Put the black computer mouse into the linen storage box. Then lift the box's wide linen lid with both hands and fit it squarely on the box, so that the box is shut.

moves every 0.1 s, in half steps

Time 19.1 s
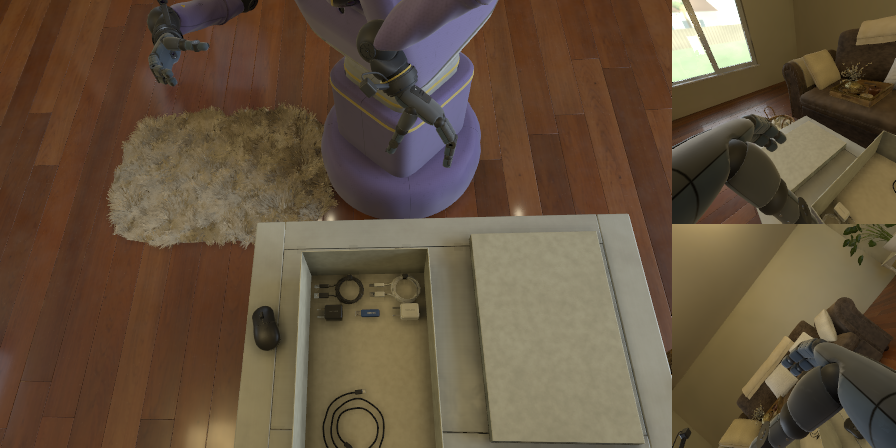C562 R404686441585486449448491415083t517489604i526592607m507592607e409728543 L515696387487587453404500526083t517511604i526408607m507408607e552610412

R502498502 L502498502
R500502502 L500502502
R500514502e488512502 L500512500e495520491
R498528500e479526507 L498526500e498536488
R498542498e477540506 L498540500e497550483
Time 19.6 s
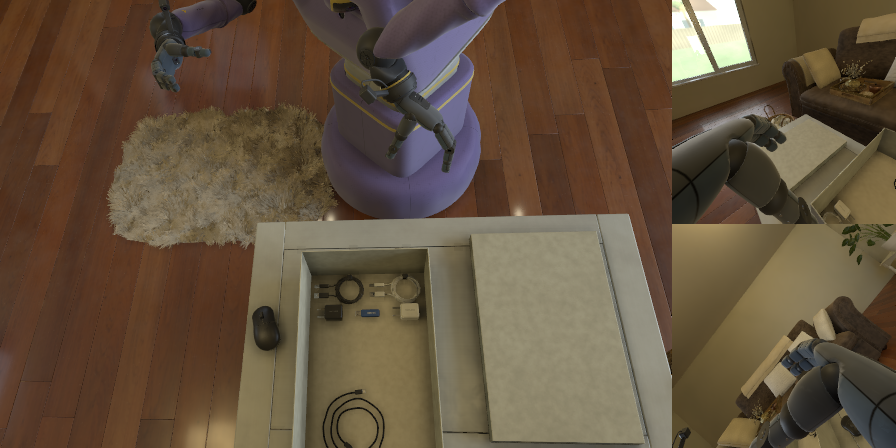C562 R403691441585487449448491415083t517489604i526592607m507592607e407731544 L515701387487587453404500526083t517511604i526408607m507408607e552614410

R500548500500500498500e483546505 L498548498502500498500e494558475
R502550502e487548506 L497558495503500496500e483562469
R502542502e488546502 L493556493503500496500e474556471
R500538502e486544500 L491554492505500495500e474550475
R502538502e486544500 L491552494505500495500e473550477
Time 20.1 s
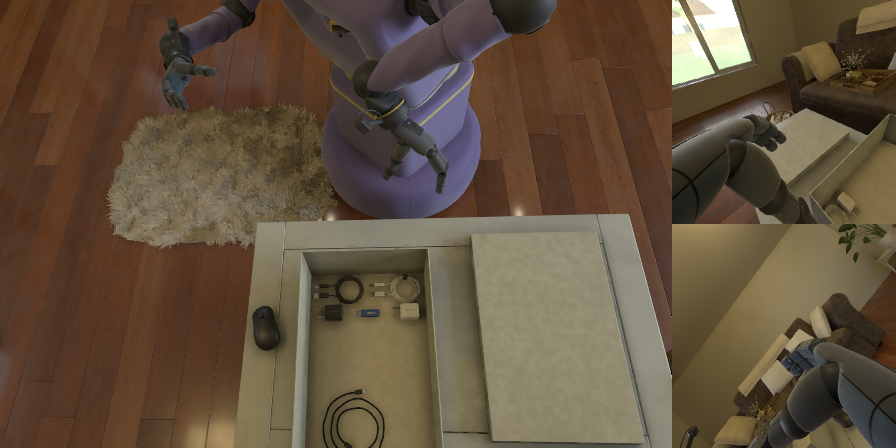C562 R403704441585486449448492415083t517489604i526592607m507592607e403744546 L513717385491589456404503527083t517511604i526408607m507408607e548629404

R502538502e486544500 L493554495505500497500e474550475
R502538502e486542500 L493554493505500497500e474550475
R502536502e486542500 L493552493505500497500e474550475
R502534502e486542498 L493552495505500495500e473550477
R502534502e486542498 L493552495505500495500e473550477
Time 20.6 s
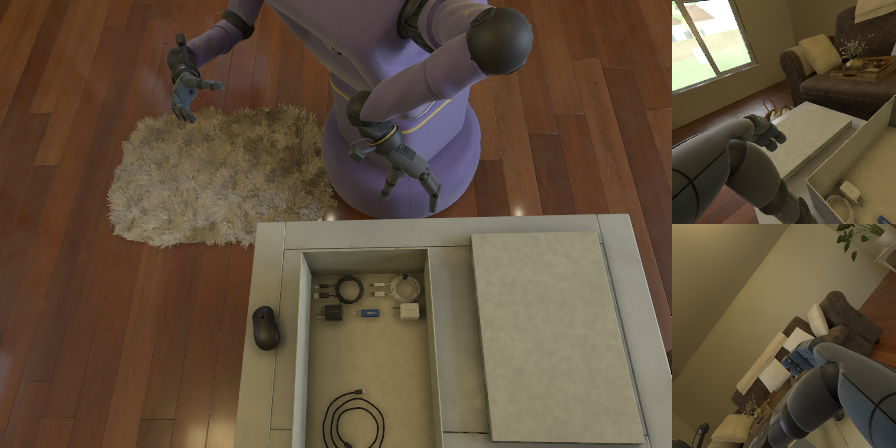C562 R403715441585486449447492415083t517489604i526592607m507592607e400755547 L511732383495592460404506527083t517511604i526408607m507408607e542642398

R502534502e486542500 L493552493503500494500e473550477
R502534502e484542499 L493552493503500496500e474552475
R503528505e482540499 L495546495505500497500e481548481
R503518505500500502500e478534498 L498532498e490538488
R503504505e484516497 L500512500e495520493
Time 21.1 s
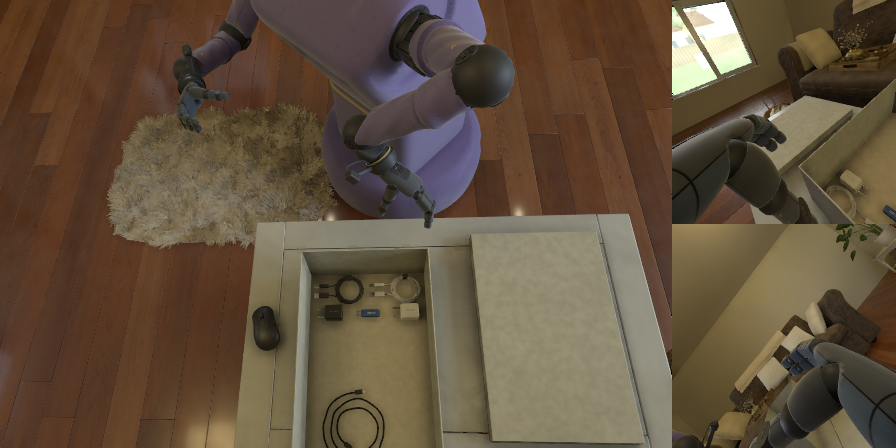C562 R403723441585487449447491415083t517489604i526592607m507592607e395766548 L509745381498593463404508527083t517511604i526408607m507408607e538655393

Re494502497 Le495508495
hold
R500500500 L500500502500500498500
R500500500 L500500500
E459500
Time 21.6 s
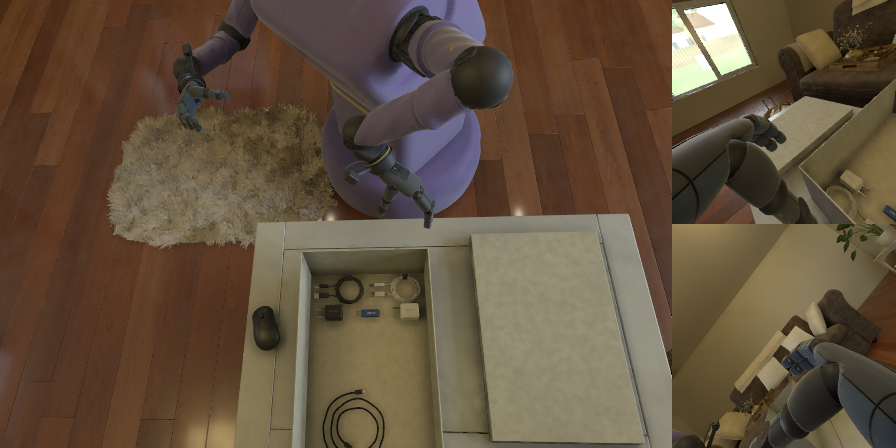C562 R403722441585487449447491415083t517489604i526592607m507592607e394766548 L509744381498593463404509527083t517511604i526408607m507408607e537655393

hold
hold
hold
hold
hold
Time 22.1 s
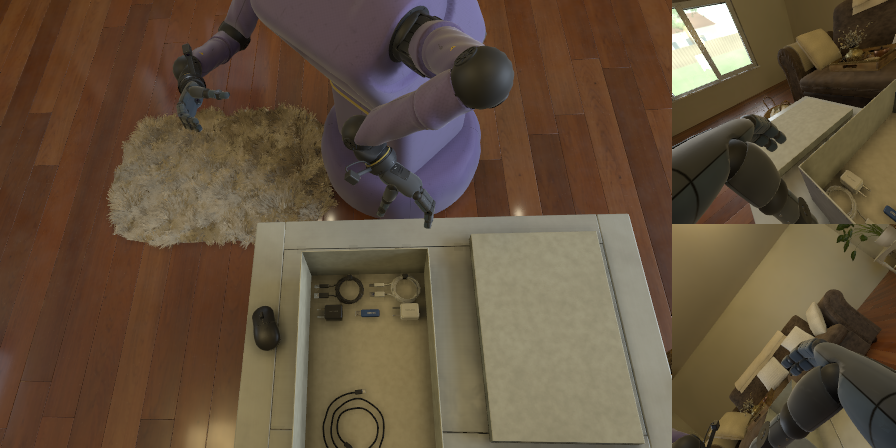C562 R403722441585487449447491415083t517489604i526592607m507592607e394766548 L509744381498593463404509527083t517511604i526408607m507408607e538655393

L498496506508490508500
L494494510514480516500
L492494512520474524500
L492494516525468528500
L490492518529460533500
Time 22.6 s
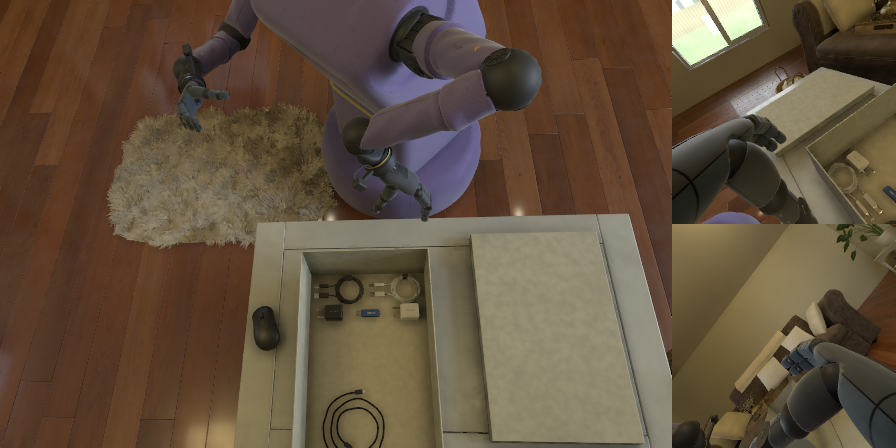C562 R403722441585487449447491415083t517489604i526592607m507592607e394766548 L507744385487597478401487504083t517511604i526408607m507408607e548658394

L488492520533456537500
L486490518535454539500
L484488516533454541500
L482484512531454541500
L478482508529456539500
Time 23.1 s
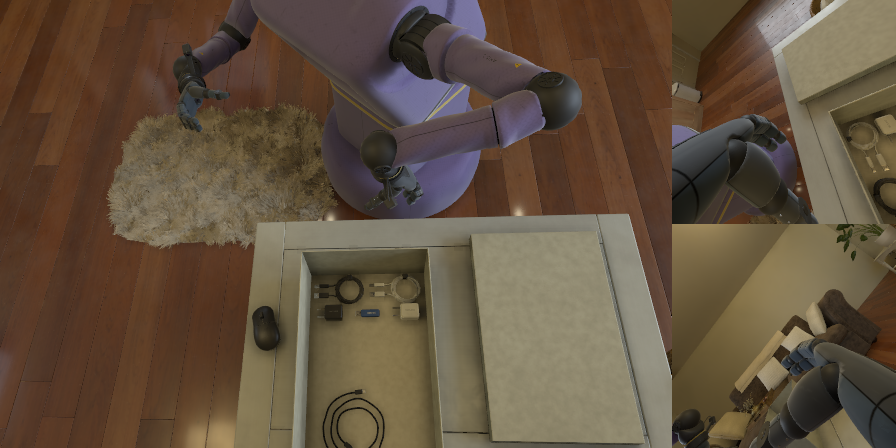C562 R404722441585487449447491415083t517489604i526592607m507592607e394766548 L501741389457590496420460455083t517511604i526408607m507408607e568675396

L478480506527460537500e538572507
L478478504525462532500e530536513
L476476500525462534500e522498520
L474472496525458536500e520482524
L470470493529454539500
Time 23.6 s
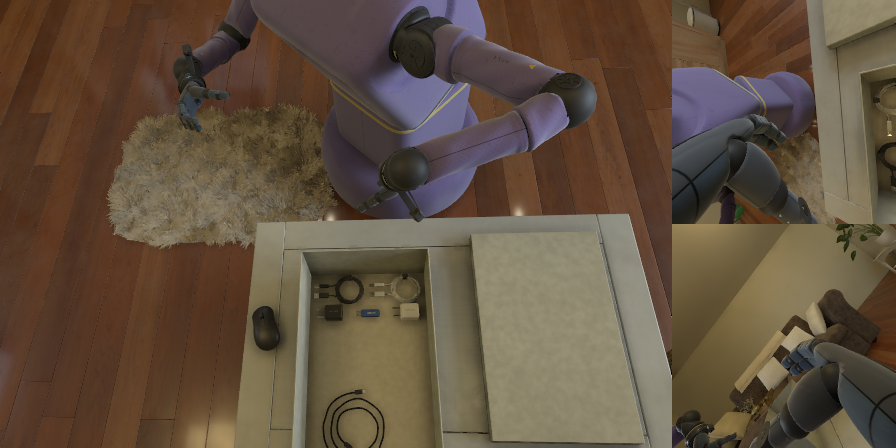C562 R403722441585487449447491415083t517489604i526592607m507592607e394766548 L493734389431573496459456420083t517511604i526408607m507408607e577681401

L468466489531454539500
L468464485533454539500
L468464481535454537500
L468464477535456537500
L468466475537456535500
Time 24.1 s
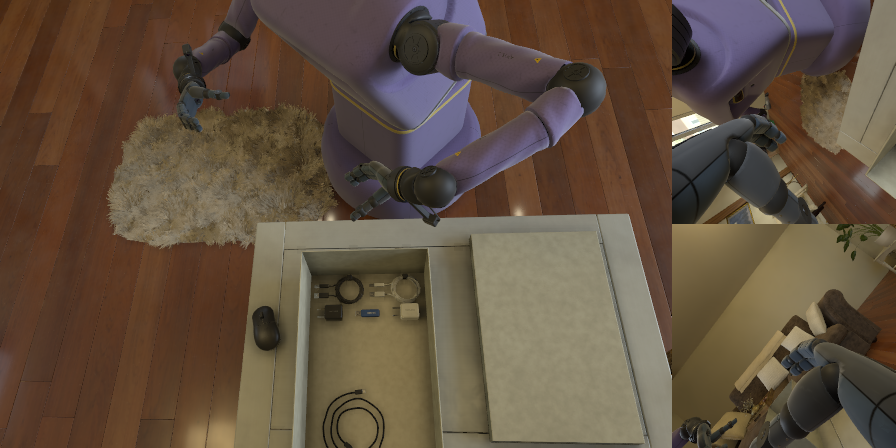C562 R404722441585487449447491415083t517489604i526592607m507592607e394766548 L483725383415550482510482402083t517511604i526408607m507408607e582681406

L468468473539456535500
L471470471543456533500
L471472467545458529500
L469476465546458527500
L465484463550460525500
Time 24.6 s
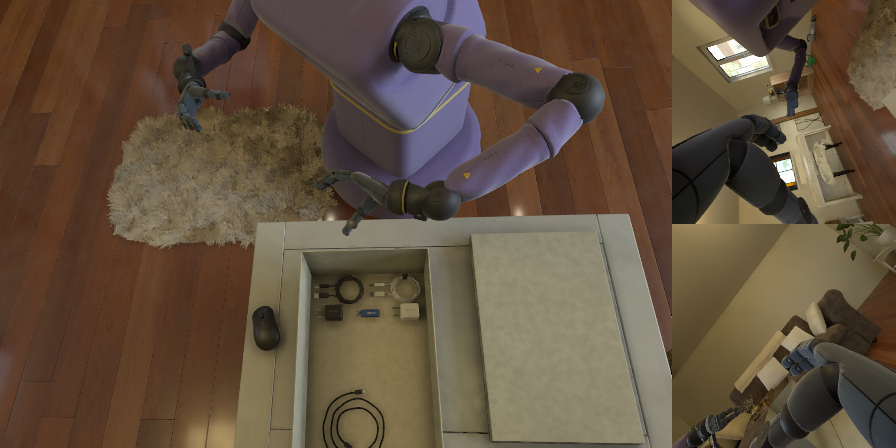C562 R404722441585487449447491415083t517489604i526592607m507592607e394766548 L474718373415539465548529417083t517511604i526408607m507408607e583686405

L465492463552462521500
L461500463554464517500
L457508465556464511500
L449522465558466505500
L443534469558470501500
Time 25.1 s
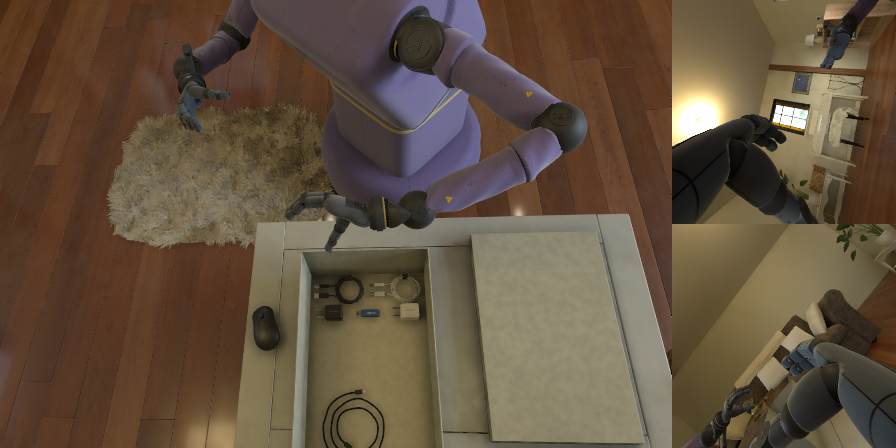C562 R404722441585487449447491415083t517489604i526592607m507592607e394766548 L462722363424552461564567463083t517511604i526408607m507408607e578697398

L438546475556472495500
L436552481550476489500
L436558485544480483500
L430568491540480477500
L424580493537480469500
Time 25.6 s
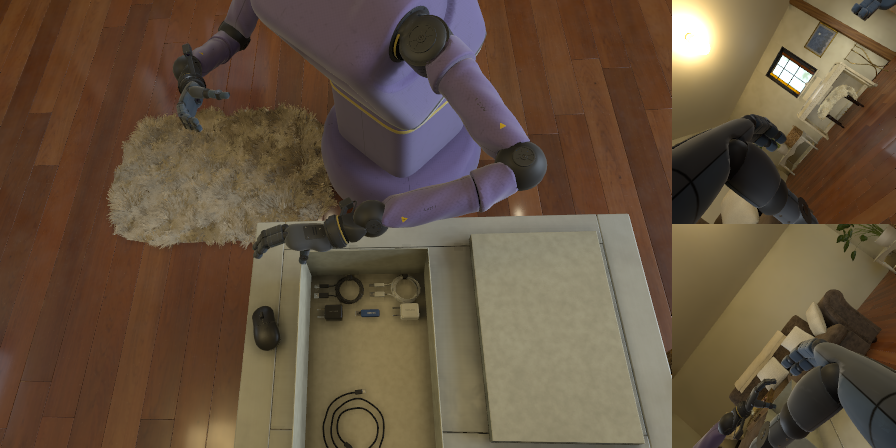C562 R404722441585487449447491415083t517489604i526592607m507592607e394766548 L444740359442577475579561508083t517511604i526408607m507408607e562709388

L426594495531482463500
L430594495521482460500e393534466
L438596491511478456500
L444594481501476454500
L457590467491470454500
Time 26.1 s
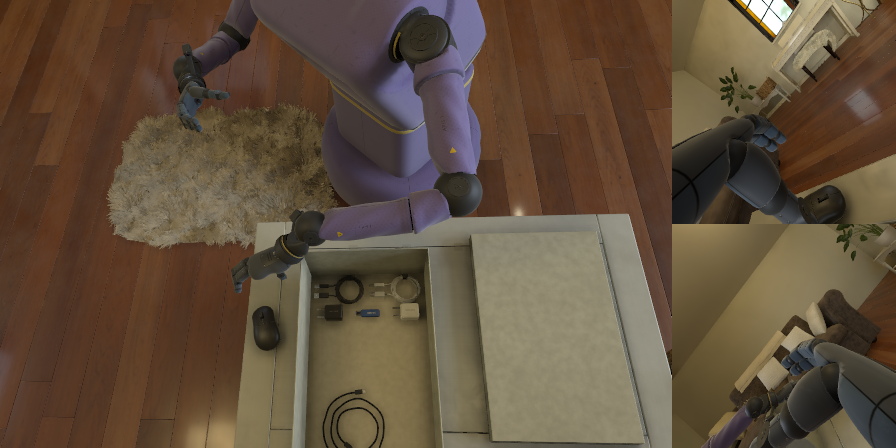C562 R403722441585487449447491415083t517489604i526592607m507592607e394766548 L427768355482596478592524531083t517511604i526408607m507408607e534719380

L469582455483466456500
L481570448479466460500
L491556446479468466500
L497540452478472474500e420512518
L501528460482476480500
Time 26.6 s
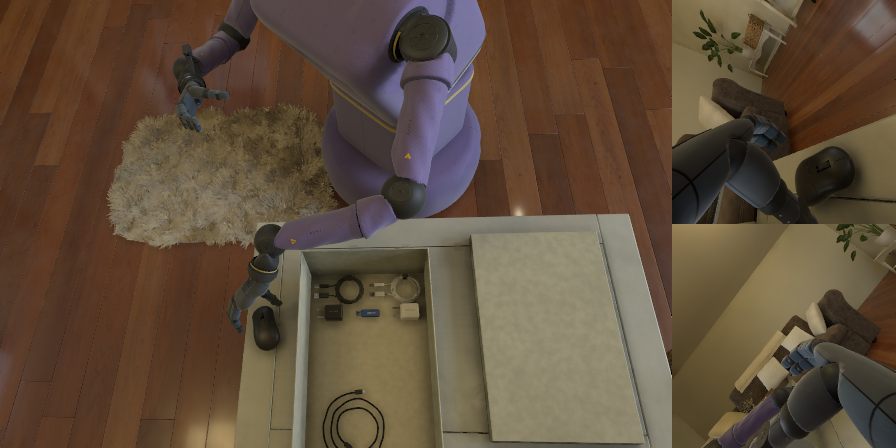C562 R403722441585487449447491415083t517489604i526592607m507592607e394766548 L424784341521590461584504554083t517511604i526408607m507408607e509726384

L502512476488486488500
hold
hold
L502498502
hold
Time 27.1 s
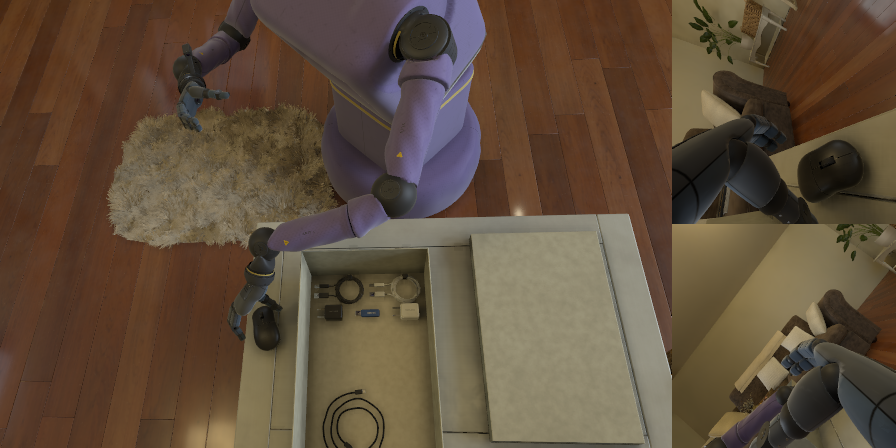C562 R403722441585487449447491415083t517489604i526592607m507592607e394766548 L424786339526587459582503558083t517511604i526408607m507408607e504726385

hold
L502494502
L504494502
hold
L502496502
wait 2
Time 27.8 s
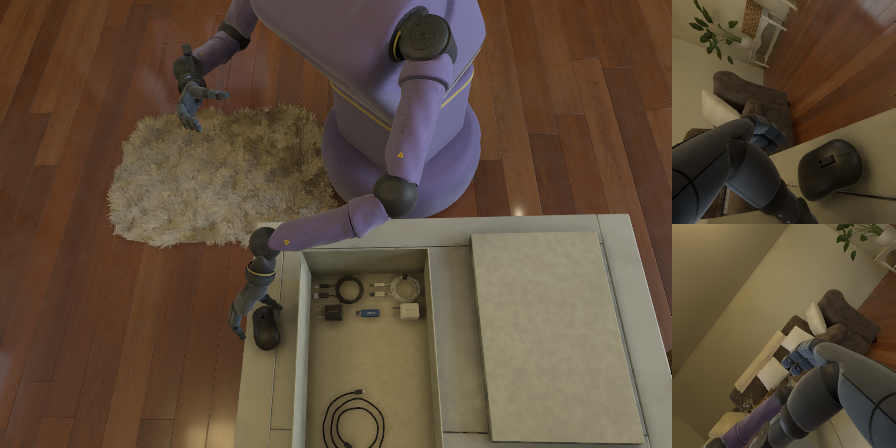C562 R403722441585487449447491415083t517489604i526592607m507592607e394766548 L424785339526587459582503557083t517511604i526408607m507408607e505726385

L502514496510506500500
L504532492520512500500
L504542490520512500500
L502542492514510500500
L500536498508506500500
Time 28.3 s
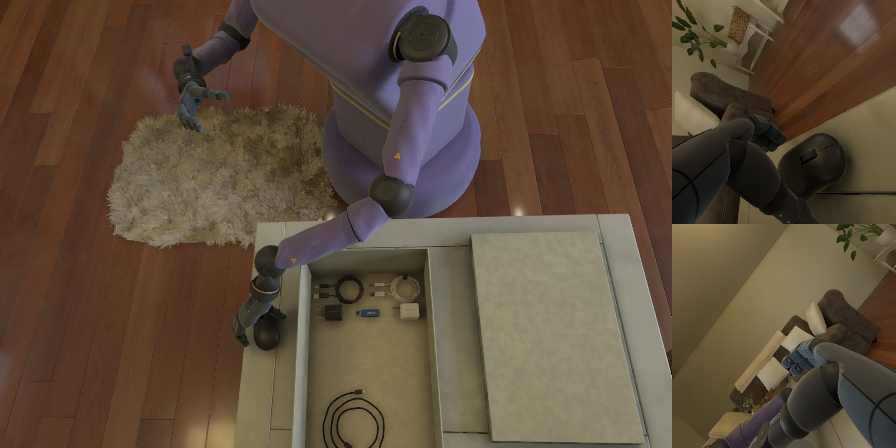C562 R403723441585487449447491415083t517489604i526592607m507592607e394766548 L425795337523592469586495550083t517511604i526408607m507408607e503728386

L502530500
L502516502
hold
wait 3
Lt500489501i500512500m500512500
hold
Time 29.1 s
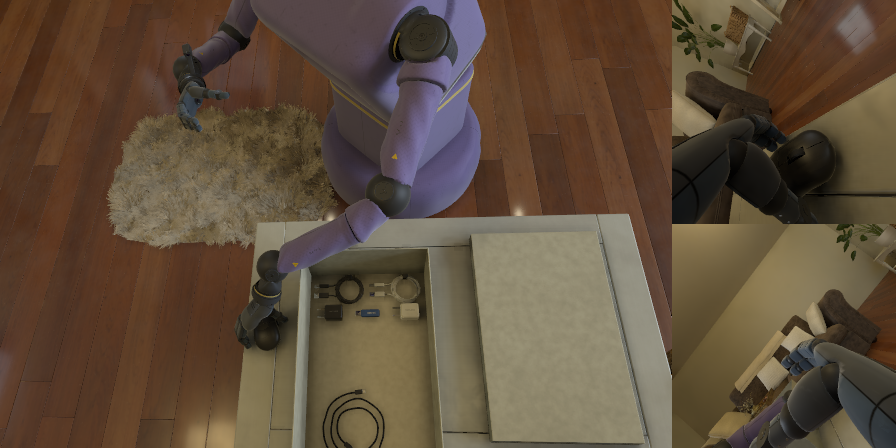C562 R403722441585487449447491415083t517489604i526592607m507592607e394766548 L425799337523592470587495550083t517509605i526410607m507410607e501730388

Lt500487501i500511500m500511500
Lt500488500i500511500m500511500
Lt500488500i500512500m500512500
Lt500498500i500501500m500500499
Lt499491501i500504500m500501500
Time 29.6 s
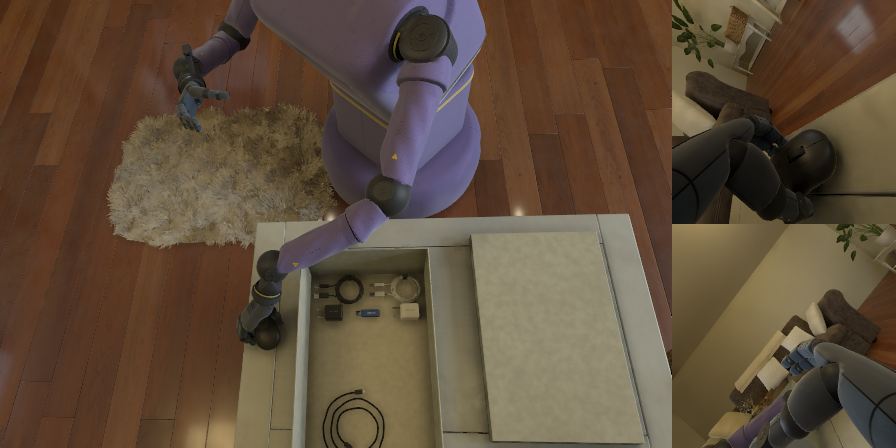C562 R403722441585487449447491415083t517489604i526592607m507592607e394766548 L425799337523592470587495550060t518498605i526422607m507422607e501730388

Lt499483500i500509499m500503500
Lt500479499i500513499m500506500
Lm500507500
Li500514498m500508499
hold
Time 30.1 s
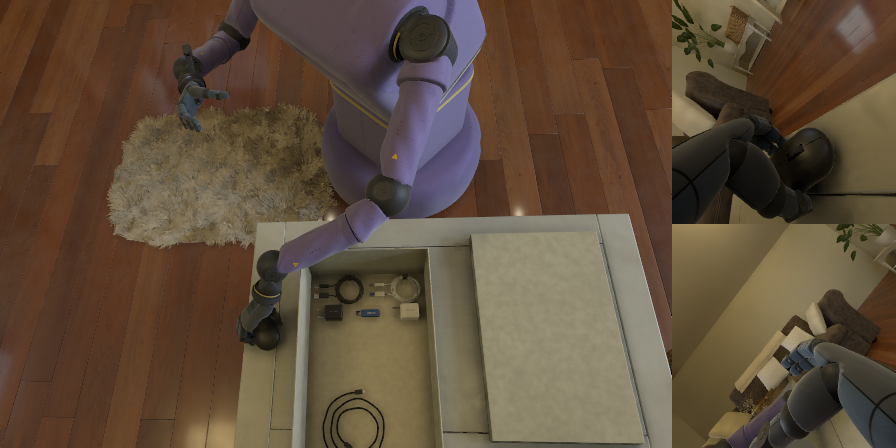C562 R403722441585487449447491415083t517489604i526592607m507592607e394766548 L425799337523592470587495550057t518495606i526422607m507422607e501730388

hold
L502476502t498481499i500513499m500507500
L502452502
L500430502
L500420504e508464484
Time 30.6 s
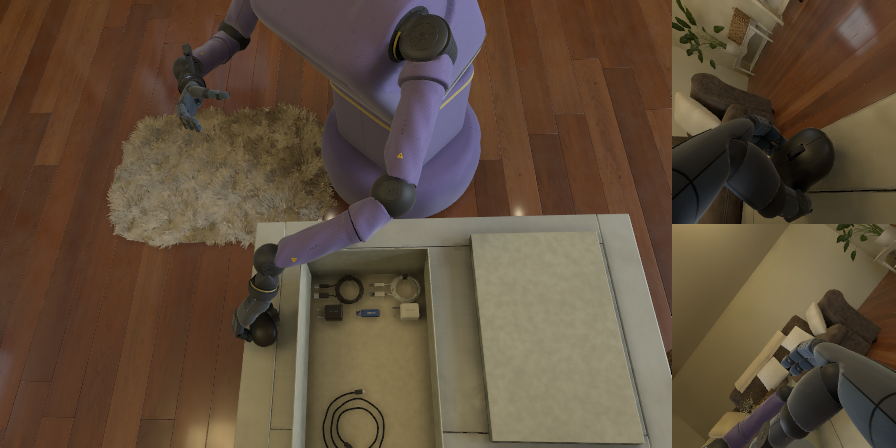C562 R403722441585487449447491415083t517489604i526592607m507592607e394766548 L425789337523592470587495550057t519495606i526422607m507422607e504727386

L502402502e510454482
L504388502e512452482
L508388502e514456484
L518396498e518460486
L536410493t497481498e530464487
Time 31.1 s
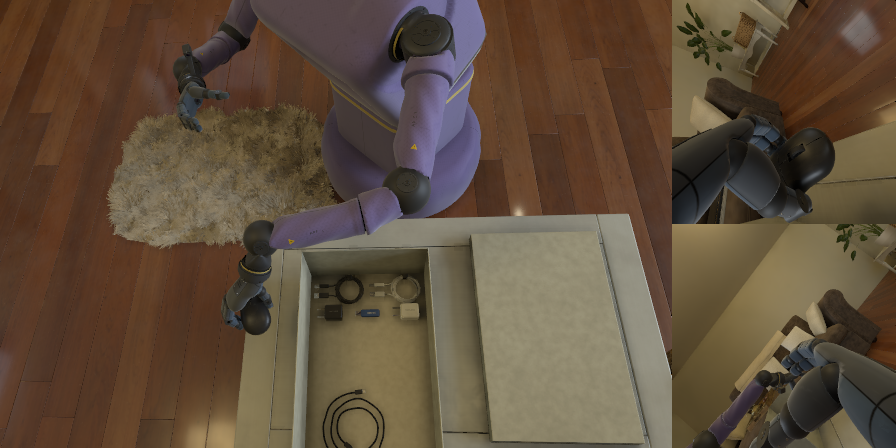C562 R403723441585486449447491415083t517489604i526592607m507592607e394766548 L427761337523592469587495550057t519495606i526422607m507422607e510715380

L554426489
L572450483
L588466480
L604482476
L613492472
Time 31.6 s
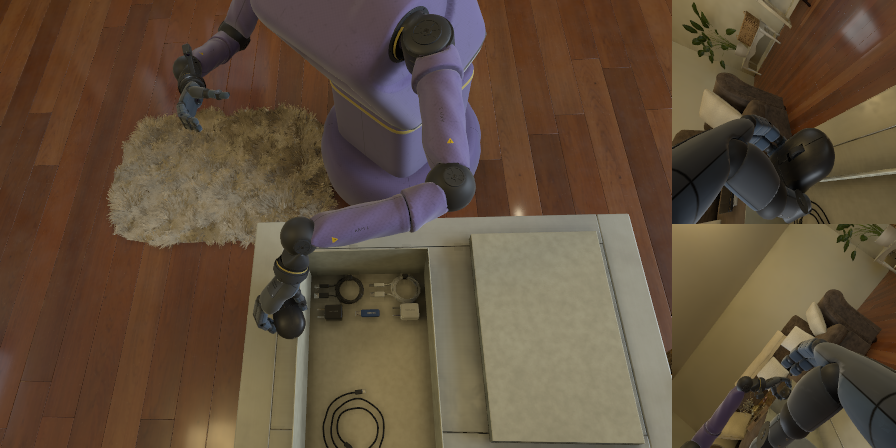C562 R403722441585487449447491415083t517489604i526592607m507592607e394766548 L450752331523592469587495550057t518495606i526422607m507422607e529709378

L615496472
L611496474
L596496478e568486517
L582496482
L564496485
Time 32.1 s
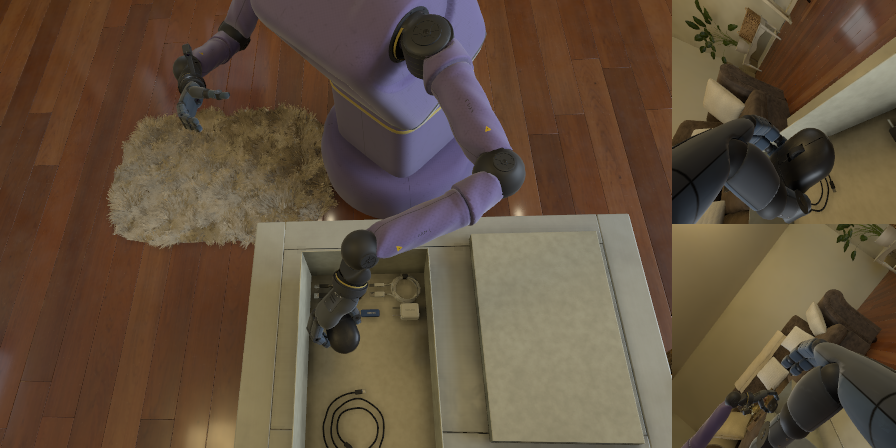C562 R404722441585487449447491415083t517489604i526592607m507592607e394766548 L476752323523592469587495550057t518495606i526422607m507422607e551707383

L550498489
L528496495
Lt496481499m501508500
hold
hold
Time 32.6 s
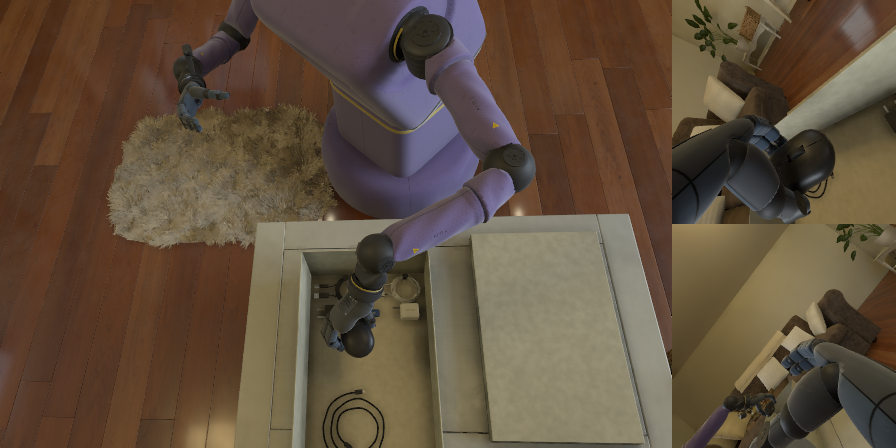C562 R404722441585487449447491415083t517489604i526592607m507592607e394766548 L481752322523592470587495550058t516496606i526422607m507422607e556706384

hold
hold
L498494502
hold
Lt499480499m501507500
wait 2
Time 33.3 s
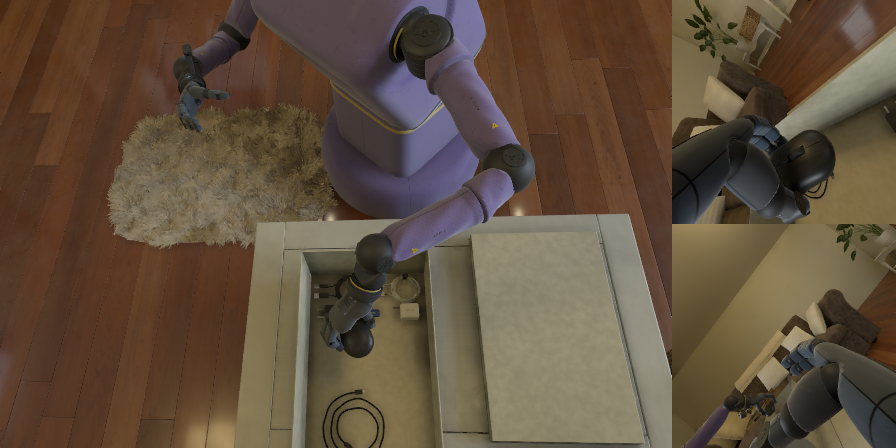C562 R404722441585487449447491415083t517489604i526592607m507592607e394766548 L481752322523592470587494550058t516495606i526422607m507422607e556706384

L500518504
L500542502
L500564502
L500574502
L500582502
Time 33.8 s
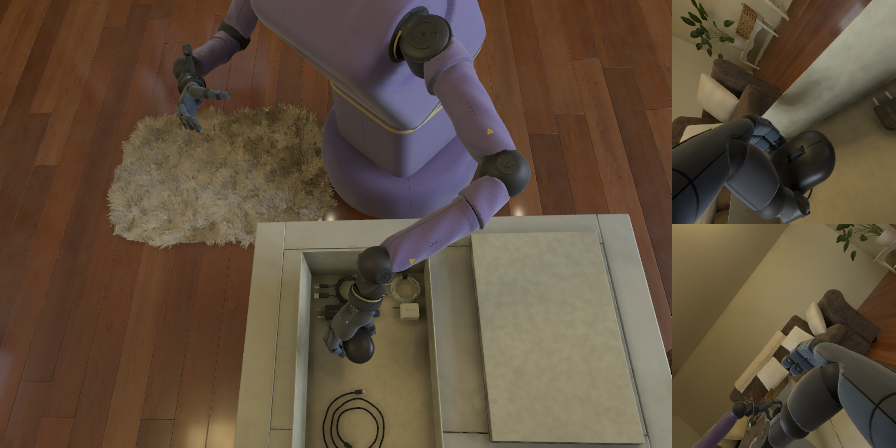C562 R403723441585487449447491415083t517489604i526592607m507592607e394766548 L481767322523592470586494550058t516495606i526422607m507422607e555710384

L500586502t500481499m501508500
L500586502
L500582502e472528495
L500570502
L500556502
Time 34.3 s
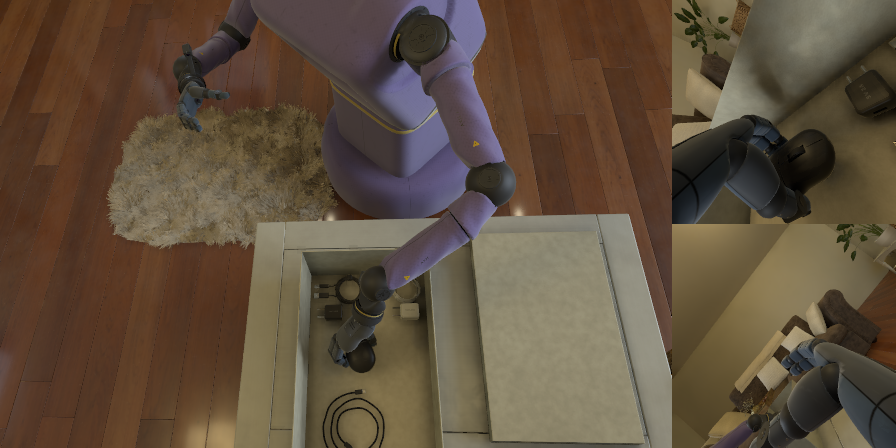C562 R404722441585487449447491415083t517489604i526592607m507592607e394766548 L481788322523593470587495550058t517495606i526422607m507422607e550717384

L500546502
L500532502
L500520502
L500512502
L500504502
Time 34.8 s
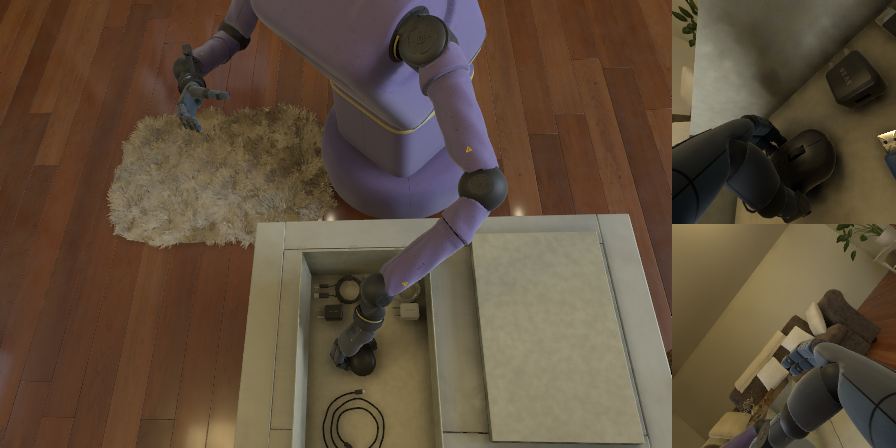C562 R404722441585487449447491415083t517489604i526592607m507592607e394766548 L481798322523593470587495550058t517495606i526422607m507422607e547721384

hold
L500496502
hold
Lt499485499i500510499m500506500
Lt500495500i500503500m500502500
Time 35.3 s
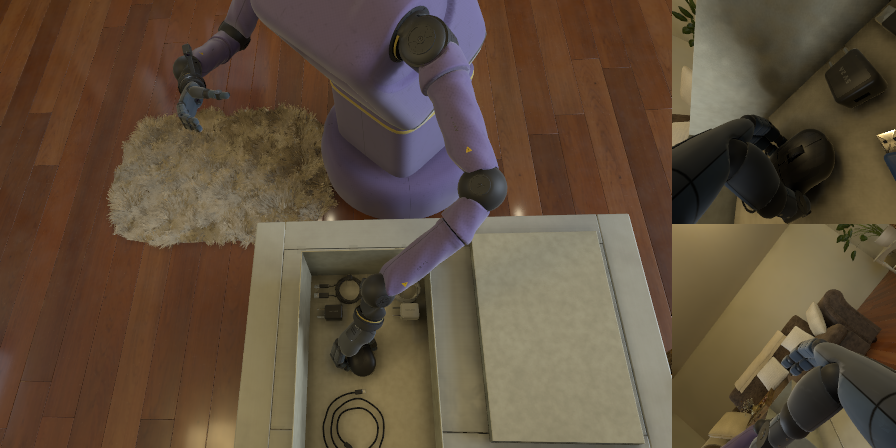C562 R404722441585487449447491415083t517489604i526592607m507592607e394766548 L481798322523593470587495550058t517496606i526422607m507422607e546722384

L500490502t500501500i500499500m500499500
L500474502t500503500i500497500m500497500
L502454502t500505500i500495500m500495500
L502426502t500514498i500488500m500487500
L500406504t500512498i500489500
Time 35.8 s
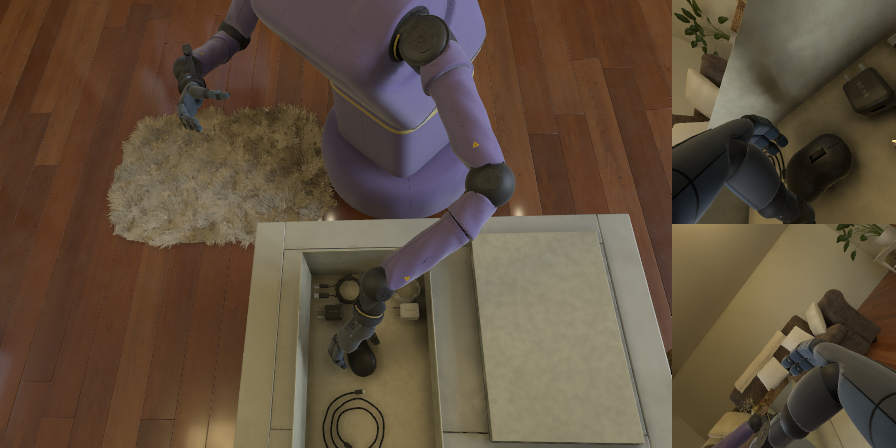C562 R404722441585487449447491415083t517489604i526592607m507592607e394766548 L481787322523592470587495550078t517506605i526413607m507413607e550718384

L502388504
L506384504500496500500
L524396504502488502500m500499500
L546416505502480506500
L574440507502468510500
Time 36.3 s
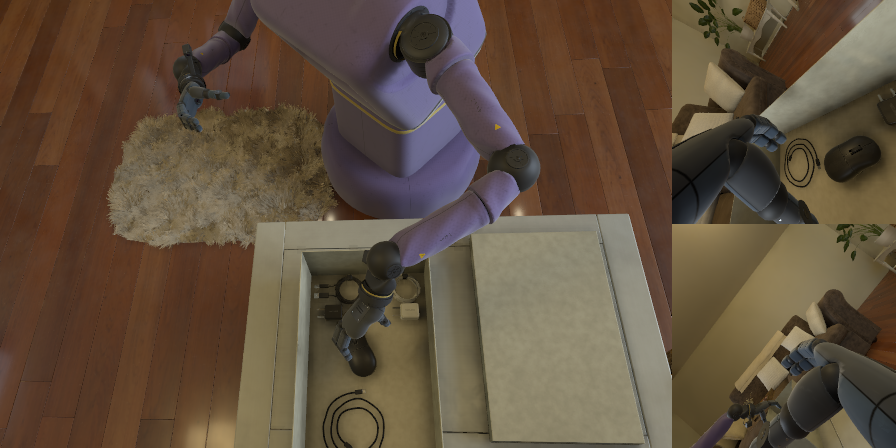C562 R404722441585487449447491415083t517489604i526592607m507592607e394766548 L488761322523593473581497559083t517511604i526408607m507408607e559708386

L598460510502458512500
L616476510502450516500
L622482510502444516500
L626486510502444516500
L624488512502444516500e555474549
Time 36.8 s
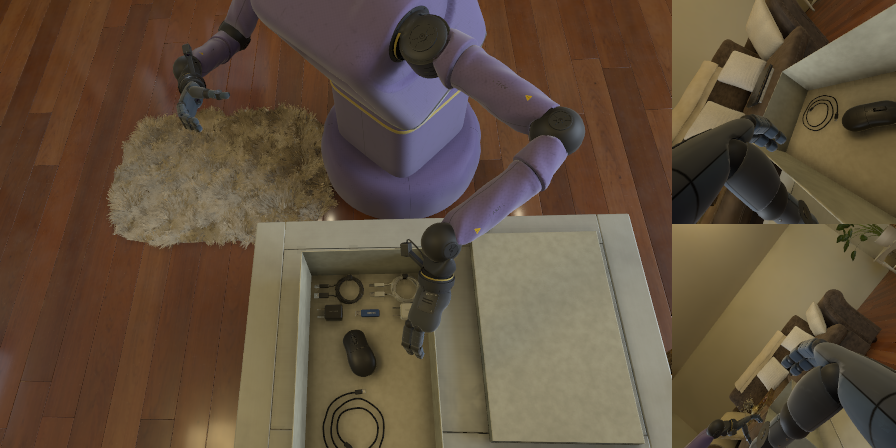C562 R404722441585487449447491415083t517489604i526592607m507592607e394766548 L520756325520597486543504590083t517511604i526408607m507408607e577699398

L624496512502446516500
L620508510502448516500
L620524510502448514500
L616538510502450514500
L612550512502452514500
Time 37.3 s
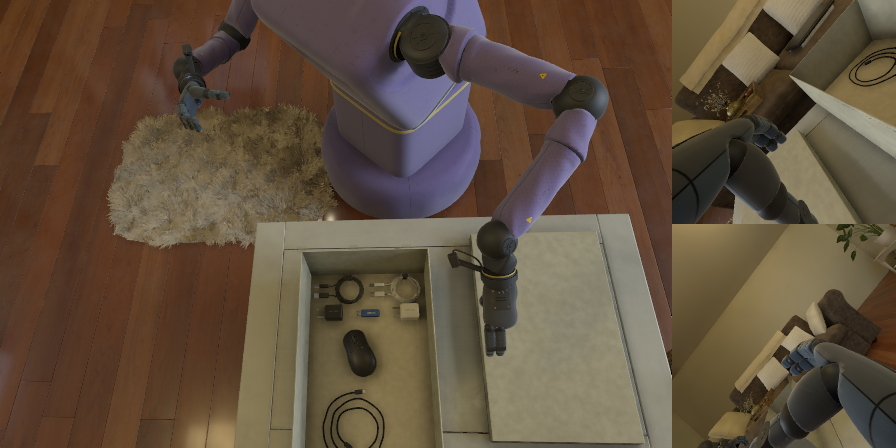C562 R404722441585487449447491415083t517489604i526592607m507592607e394766548 L552763327510599495495505600083t517511604i526408607m507408607e588693410

L610554510502454514500
L606556510500458512500
L602558510500462510500
L594558510500472508500e498516494
L580556510500482506500
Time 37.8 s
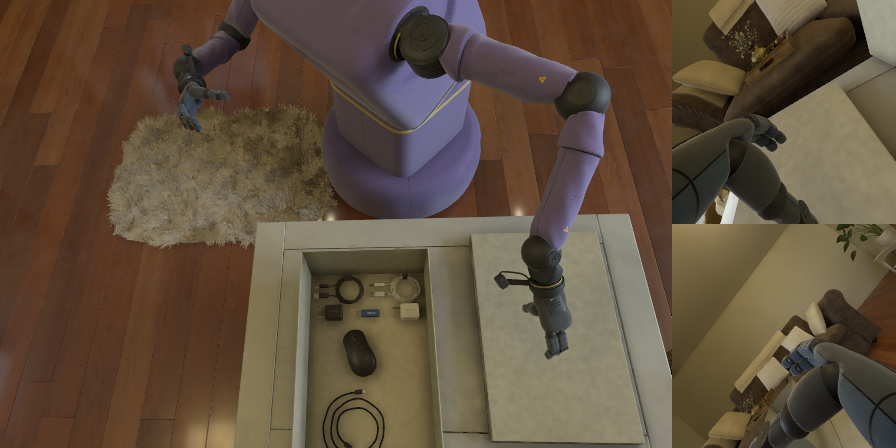C562 R404722441585487449447491415083t517489604i526592607m507592607e394766548 L579779329501600498462502592083t517511604i526408607m507408607e589694412

L562548507500490502500
L546536505
L524518504
hold
L500496502
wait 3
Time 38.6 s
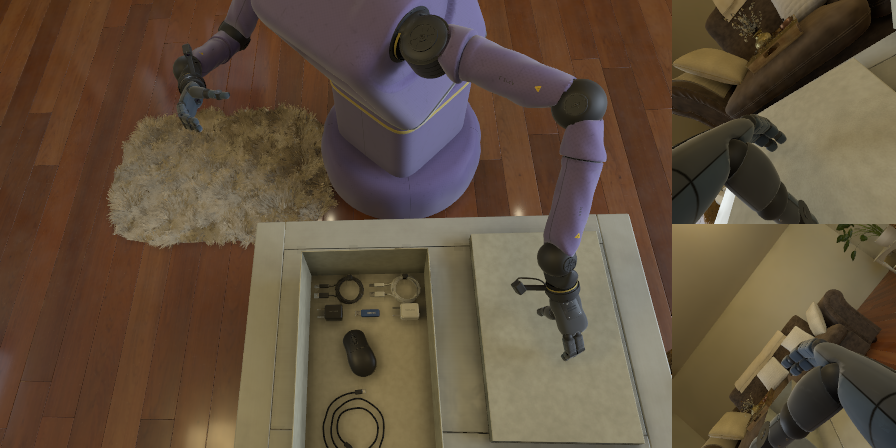C562 R404722441585487449447491415083t517489604i526592607m507592607e394766548 L587786329501600499459502591083t517511604i526408607m507408607e588696410

hold
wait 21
L502512504
L504526504
L502530504
L502524504
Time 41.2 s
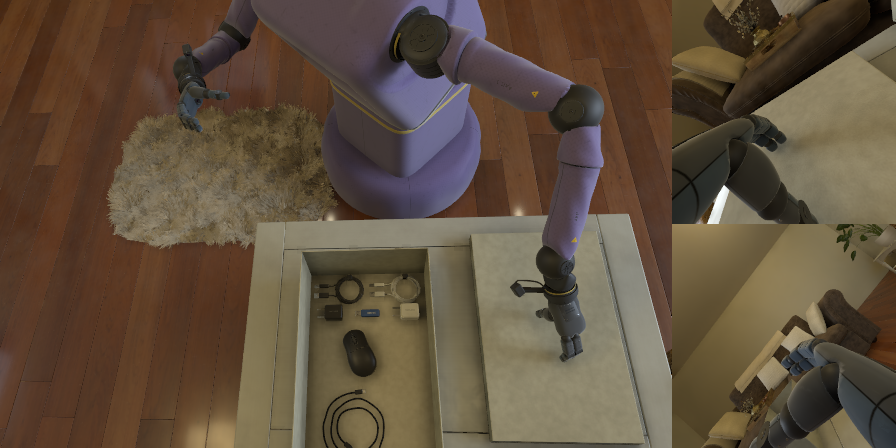C562 R404723441585487449447491415083t517489604i526592607m507592607e394766548 L587791330501600499459502591083t517511604i526408607m507408607e587697408

L502516502498500500500
L500512502
L500508502
hold
hold
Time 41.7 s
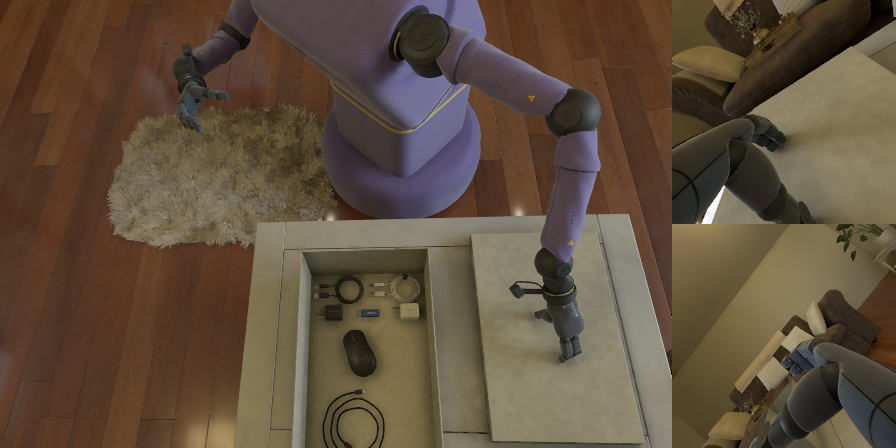C562 R403722441585487449447491415083t517489604i526592607m507592607e394766548 L587793330501600497459503591083t517512603i526408607m507408607e586699407

Lt500498501
hold
hold
L498508508t500497500i500499499m500499499
L494508516
L489510528500498500500
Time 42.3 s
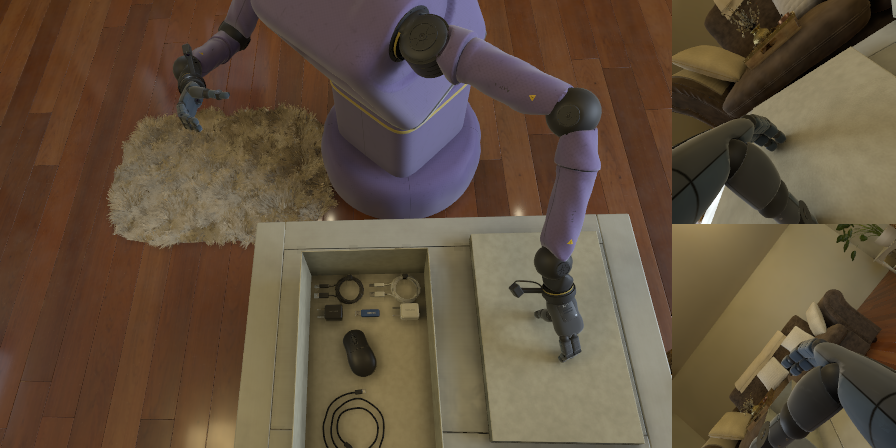C562 R403722441585487449447491415083t517489604i526592607m507592607e394766548 L587793331500600498459502591083t516510604i526408606m507408606e586698407

L485512540500496498500t501500500
L479514550500496498500i500500501m500500501
L477514558498496498500
L473512565498494498500t500504499
L471512569498494496500i500501500m500501500
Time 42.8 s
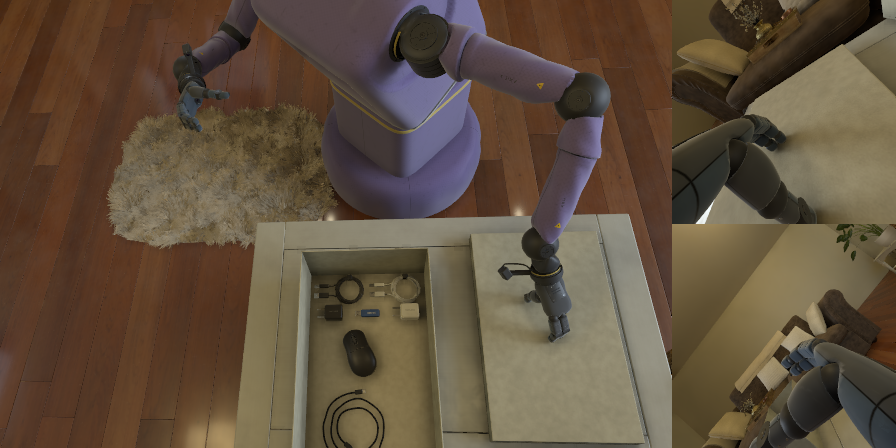C562 R403722441585486449447491415083t517489604i526592607m507592607e394766548 L583793341500600499455501589083t518506605i526407607m507407607e591695414

L471512569498494496500
L471512571498494498500
L471512573498494498500t500504498
L473512571498494498500
L473512571498494498500t500503499
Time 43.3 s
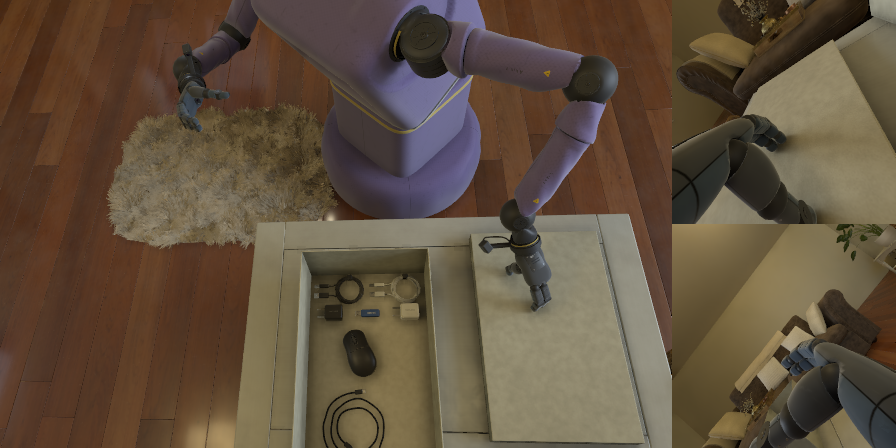C562 R403722441585486449447491415083t517489604i526592607m507592607e394766548 L575793360500600499449501586082t518505604i526408607m507408607e594693421

L471512573498494498500t500502500
L471512571498492496500t499501500
L473512569498492496500t499501500
L475514568498494498500
L479514562500496498500
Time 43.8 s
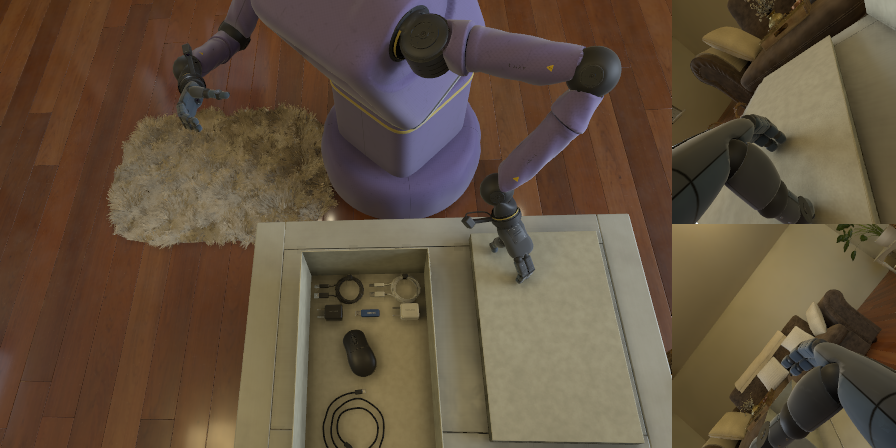C562 R403722441585486449447491415083t517489604i526592607m507592607e394766548 L569792376500600498443501582075t519499605i526408606m507408606e596692425

L481512552500496496500
L485512544
L489512534498498496500
L496512522t497508499
hold
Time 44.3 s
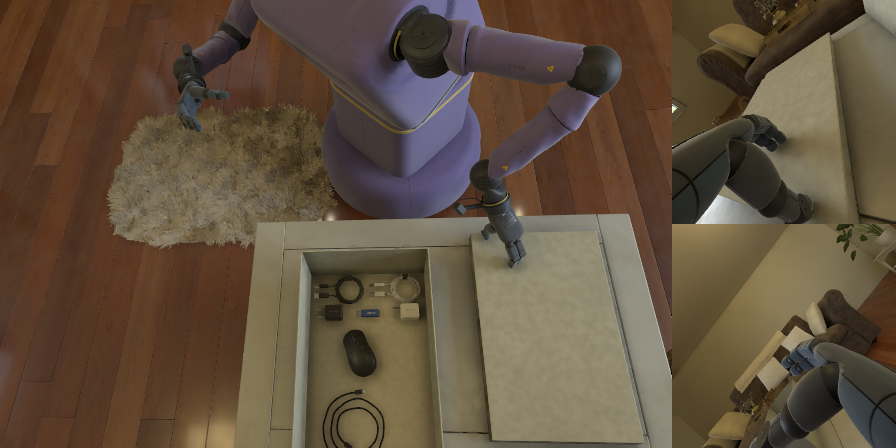C562 R403722441585486449447491415083t517489604i526592607m507592607e394766548 L566792384500600498440502580073t520497605i526408606m507408606e596692426

hold
hold
hold
Lt496509499
hold
hold
hold
hold
hold
Lt495509499
hold
hold
hold
hold
hold
hold
hold
Lt495509499
hold
hold
hold
hold
hold
Lt494509499
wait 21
Lt494506500i500486496m500486496
Li500479491m500479491
Li500479490m500479490
